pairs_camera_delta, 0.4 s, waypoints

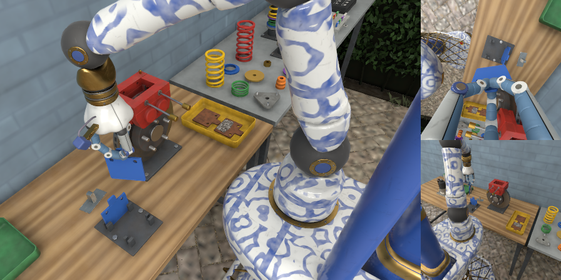R -194 28 677, 2 72 70, -70 -49 52, 0, tips 0 -8 145, 6 0 143, -8 6 147. Base. Camera 780, -2 -71 -70

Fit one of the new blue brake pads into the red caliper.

position x=-1 y=-61 z=-29 rotation rx=+1.0 ry=+30.7 rz=+29.4 grip=+14 thumb thumb_x=+0 thumb_y=+17 thumb_z=-11 index index_x=-21 index_y=-9 index_z=-15 middle middle_x=+26 middle_y=-17 middle_z=-21 | base forward=+0 left=+0 turn_left=+0.0
